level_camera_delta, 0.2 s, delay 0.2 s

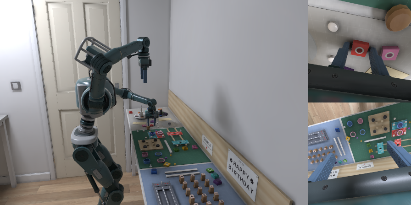R -61 238 1341, 0 100 0, -18 0 98, 110. L -23 733 1871, -3 98 17, -99 -1 -12, 43. Base. Camera 1551, 0 27 96, 100 0 0

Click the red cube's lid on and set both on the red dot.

L500501500500500500460
